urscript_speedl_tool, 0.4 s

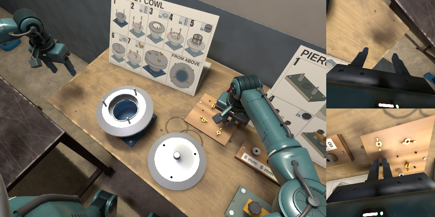R 194 656 309, 0 100 0, -79 1 61, 13. L -406 572 495, 0 100 -1, -98 0 22, 68. Base. Camera 690, -5 87 49, 100 5 0

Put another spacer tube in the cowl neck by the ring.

speedl(in_tool([0.009, 0.015, -0.077, 0.00, 0.00, 0.00]), a=5) # right
rq_move(235) # right
speedl(in_tool([0.000, 0.000, 0.000, 0.00, 0.00, 0.00]), a=5) # left
rq_move(98) # left
set_base([0.000, 0.000, 0.000])
